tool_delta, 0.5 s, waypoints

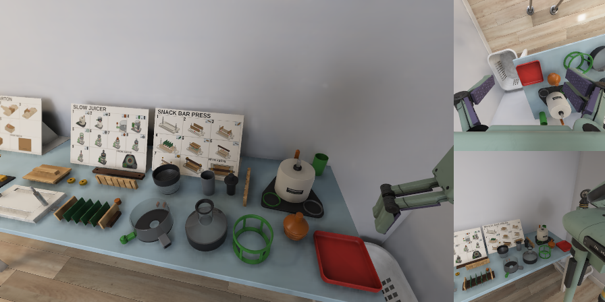R 296 259 146, 0 100 0, -89 0 45, 120. Base. Camera 605, 0 58 82, 100 0 0

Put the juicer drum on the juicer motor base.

R512602530500506525460 B500500500
